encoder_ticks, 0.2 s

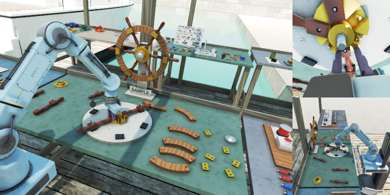R joints 4 41 -22 106 10 46 -20, 528 -169 47, -3 1 -100, -51 -86 1, 30. Torso joints 525. Base. Camera -250 -608 651, 84 26 -48, 34 -94 8
2097,2510,1799,3251,2165,2572,1817,30,525,0,0,2048

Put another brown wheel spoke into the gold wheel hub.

2090,2502,1795,3251,2157,2583,1822,30,525,0,0,2048
